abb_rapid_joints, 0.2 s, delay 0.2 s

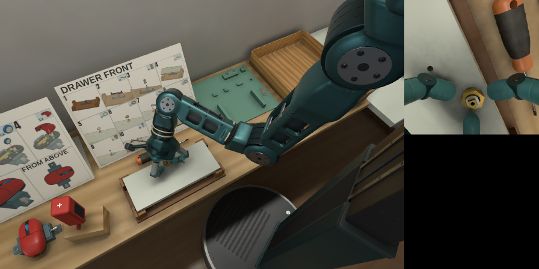R joints -11 6 100 41 -101 100, 392 133 63, 1 0 -100, 19 -98 0, 37, tips 0 -27 137, 23 13 137, -23 13 137. Torso joints 720. Base. Camera 103 384 831, 28 -45 -85, -82 -57 3
MoveAbsJ [-11.3,5.7,99.6,40.7,-101.2,100.2], vmax, fine, tool0;
g_MoveTo 36.7;
Set_thumb [0.0,-26.8,136.9];
Set_index [23.2,13.4,137.1];
Set_middle [-22.9,13.2,136.9];
Set_torso [720.3];
Set_base [0.0,0.0,0.0];

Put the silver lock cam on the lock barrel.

MoveAbsJ [1.5,-5.4,120.0,45.4,-102.9,91.9], vmax, fine, tool0;
g_MoveTo 68.3;
Set_thumb [0.0,-42.9,151.3];
Set_index [37.2,21.0,150.9];
Set_middle [-37.0,21.2,150.9];
